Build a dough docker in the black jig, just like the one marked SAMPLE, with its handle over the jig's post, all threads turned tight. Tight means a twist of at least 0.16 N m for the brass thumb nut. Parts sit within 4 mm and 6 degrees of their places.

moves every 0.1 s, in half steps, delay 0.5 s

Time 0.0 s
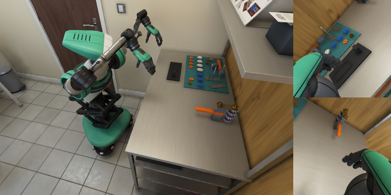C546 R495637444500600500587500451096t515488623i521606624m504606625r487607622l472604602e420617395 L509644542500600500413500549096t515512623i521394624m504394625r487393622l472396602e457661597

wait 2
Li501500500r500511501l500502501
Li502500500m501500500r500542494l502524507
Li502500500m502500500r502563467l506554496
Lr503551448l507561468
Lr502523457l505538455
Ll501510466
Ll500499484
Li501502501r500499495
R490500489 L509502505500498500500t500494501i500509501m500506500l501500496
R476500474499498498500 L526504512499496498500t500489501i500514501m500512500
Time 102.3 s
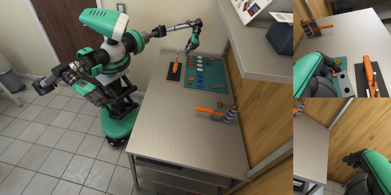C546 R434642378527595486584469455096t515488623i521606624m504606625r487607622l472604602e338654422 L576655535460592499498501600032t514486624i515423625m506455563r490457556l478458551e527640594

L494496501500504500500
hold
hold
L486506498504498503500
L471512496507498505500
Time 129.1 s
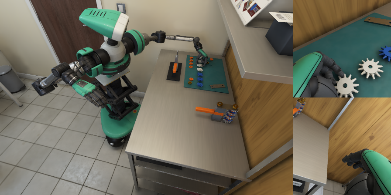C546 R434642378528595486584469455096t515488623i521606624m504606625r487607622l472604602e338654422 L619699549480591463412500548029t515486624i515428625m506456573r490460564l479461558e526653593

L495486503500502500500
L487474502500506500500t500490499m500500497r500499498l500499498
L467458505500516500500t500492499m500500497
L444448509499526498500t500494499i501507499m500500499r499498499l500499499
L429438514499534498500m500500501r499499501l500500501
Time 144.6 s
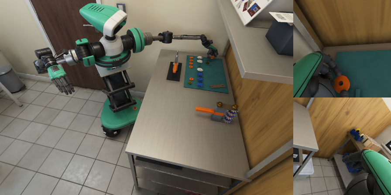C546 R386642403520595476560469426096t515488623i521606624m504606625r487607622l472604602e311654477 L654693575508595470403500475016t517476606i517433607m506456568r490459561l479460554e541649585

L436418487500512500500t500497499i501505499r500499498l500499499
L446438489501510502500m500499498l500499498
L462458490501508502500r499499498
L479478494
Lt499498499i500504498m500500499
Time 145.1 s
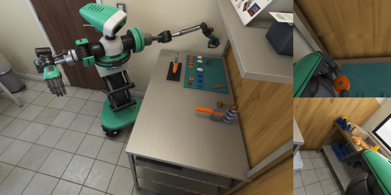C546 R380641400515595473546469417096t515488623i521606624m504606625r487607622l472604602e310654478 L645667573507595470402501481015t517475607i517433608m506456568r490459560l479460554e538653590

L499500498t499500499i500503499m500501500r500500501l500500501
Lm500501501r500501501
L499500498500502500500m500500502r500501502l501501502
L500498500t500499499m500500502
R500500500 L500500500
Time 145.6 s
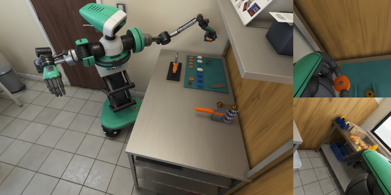C546 R380641400515595473546469417096t515488623i521606624m504606625r487607622l472604602e310654478 L634654571505595470401501486015t517475607i518433608m506455565r490458558l478459552e537655591

R500502500e499494503 L502502499e496492506
R499502498503500501500e497486508 Le492486511
Re494476516 Le490480511
Re493470523 L498500501e488478512
Re493470526 Le486478513
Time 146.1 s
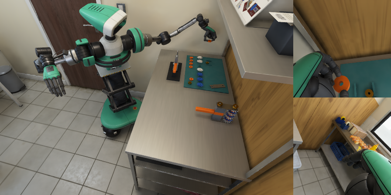C546 R380641400515595473546469417096t515488623i521606624m504606625r487607622l472604602e310654478 L634654571504595470401500487016t517476606i517433608m506456567r490459560l479460554e537655591

Re493466526 Le487474515
R502502499e492466524 L499502498e488476512
Re492470520 Le492478511
R500498500499500498500e494474516 L500498500e493480508
Re495482513 Le496484506
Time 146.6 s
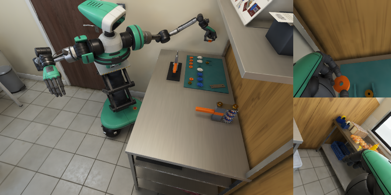C546 R380641400515595474547470417096t515488623i521606624m504606625r487607622l472604602e309648482 L634655571504595470401501488016t517475606i517433608m506456567r490459560l479460554e534650594

R500496500
hold
hold
hold
hold
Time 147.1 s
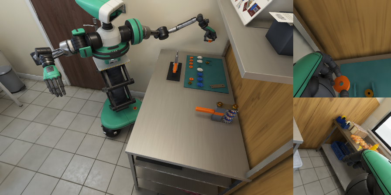C546 R380641400515595473546469417096t515488623i521606624m504606625r487607622l472604602e307640487 L634655570504595470401500488016t517475606i517433608m506456567r490459560l479460554e532644596

hold
B502498502
B508492511
B518484523
B529475535
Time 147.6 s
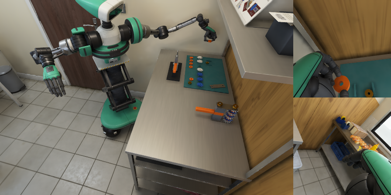C546 R380641400515595473546469417096t515488623i521606624m504606625r487607622l472604602e307640487 L634655570504595470401501488016t517475606i517433608m506456567r490459560l479460554e531644596

B537469543
B542465549
B543464551
B541466550
B536470544
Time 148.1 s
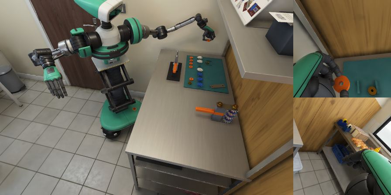C546 R387640391517595474551469420096t515488623i521606624m504606625r487607622l472604602e309640472 L630655576506595470402500482016t517475606i517433608m506456567r490459560l479460554e526644594

B528476536
B519483524
L499500507498500501500 B509492511
R498494510
hold
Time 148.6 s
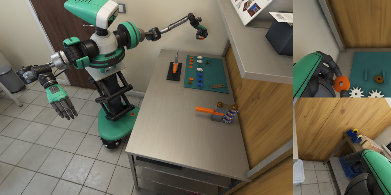C546 R410641358521595478565469430096t515488623i521606624m504606625r487607622l472604602e319640426 L617654583511595472406501465016t517475606i517433608m506456567r490459560l479460554e511644585

L500502504
hold
hold
hold
hold
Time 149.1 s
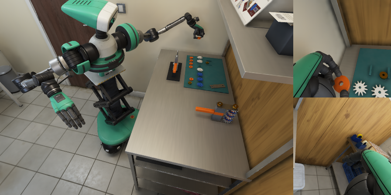C546 R416641352522595479568469433096t515488623i521606624m504606625r487607622l472604602e322640415 L614655586512595472408500461016t517475606i517433608m506456567r490459560l479460554e508644582

hold
L482502491500506500500
L461504479500514500500
L434508465500524500500
L416508456500530500500
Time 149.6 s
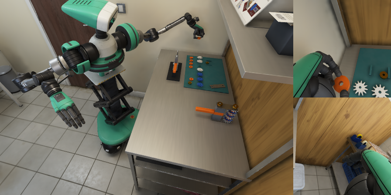C546 R416641352522595479567469433096t515488623i521606624m504606625r487607622l472604602e322640415 L614655585512595472408500461016t517475606i517433608m506456567r490459560l479460554e508644582

L407510450500534500500i501504498
L403510447500536500500e445552502
L401512443498538501500t499498500e445548500
L400512444499538503500m500500499r500500499l500500499e447544497
L402512445499536503500i501505498m500500498r500499498l500499498e451540495
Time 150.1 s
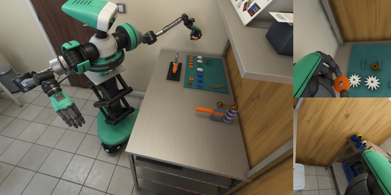C546 R416641352522595479567469433096t515488623i521606624m504606625r487607622l472604602e322640415 L602656579508595470403501475016t517475606i517433608m506456567r490459560l479460554e501654583

L409510449500534500500t500497499
L426508458498528501500r500499498
L448506470499522503500m500499499
L472504484
Lt499498498i500504498
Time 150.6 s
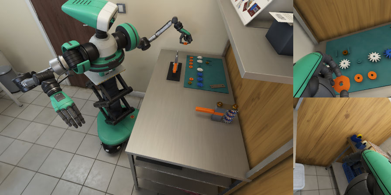C546 R416641352522595479567469433096t515488623i521606624m504606625r487607622l472604602e322640415 L576659564499595470400501506015t516475607i518433608m506456566r490458559l478459553e487667582

Lt500499499i500503499m500500501r500500501l500500501
Lm500501502r500501502
L501500497l501501502
L499502485496500502500m500501502
L498504472495500504500
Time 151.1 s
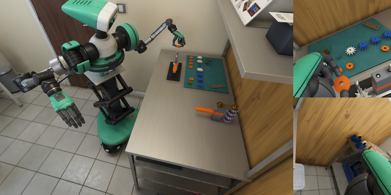C546 R416641352522595479567469433096t515488623i521606624m504606625r487607622l472604602e322640415 L564661557494595470402500522016t516475607i518433608m506455565r490458558l478459552e481671581

L498506468495500504500
L498506472495500504500
L498508483
L499510494
L499510498
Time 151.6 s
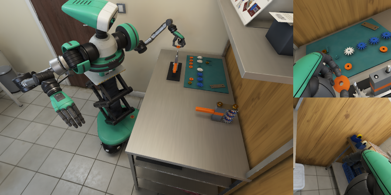C546 R416641352522595479567469433096t515488623i521606624m504606625r487607622l472604602e322640415 L564661554492594468402499522015t517475607i517433608m506456567r490459560l479460554e481671580

L500510500
L500512500
L500512500
L500508500
hold
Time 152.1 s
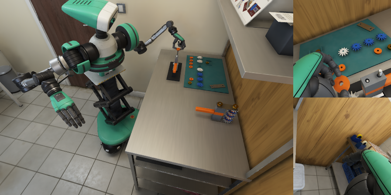C546 R416641352522595479567469433096t515488623i521606624m504606625r487607622l472604602e322640415 L564664550490594466402498522015t517475607i517433608m506457568r490459560l479460554e481672580

hold
hold
L500516500
L500536500
L498558501
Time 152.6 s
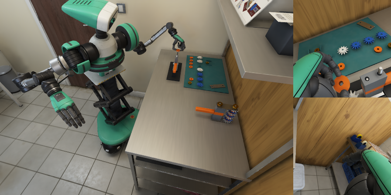C546 R416641352522595479567469433096t515488623i521606624m504606625r487607622l472604602e322640415 L564666550490594466402497522015t517475607i517433608m506457568r490459560l479460554e480673579

L498572501
L500580500
L500580500
L498576501
L499568503
L500552500
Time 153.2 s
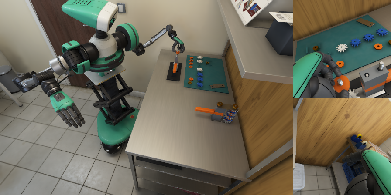C546 R416641352522595479567469433096t515488623i521606624m504606625r487607622l472604602e322640415 L564675550490594466402497522015t517475607i517433608m506457568r490459560l479460554e474677577

L500534500
L500516500
hold
hold
hold
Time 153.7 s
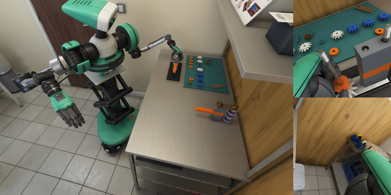C546 R416641352522595479567469433096t515488623i521606624m504606625r487607622l472604602e322640415 L564695551490594466403497522015t517475607i517433608m506457568r490459560l479460554e467682572

Lt499500500i500502501r500500501
Lt501505508i499494510m500500501
Lt500516516i497478517m500500503r500500502l500500501
Lt498527516i497467515m500500505r500501503l500500502
Lt498527509i499469507m500500505r500502504
Lt500520501m500500504l500500502
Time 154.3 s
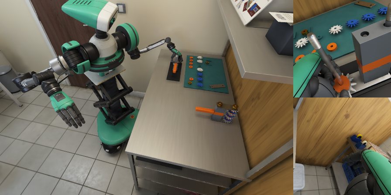C546 R416641352522595479567469433096t515488623i521606624m504606625r487607622l472604602e322640415 L564698551490594466402497522015t517475607i517433608m506457568r490459560l479460554e466682572

Lt500509498i501492498r500500502
Lt500505498r500499502l500500502
Lt499503499
hold
Ll500501501
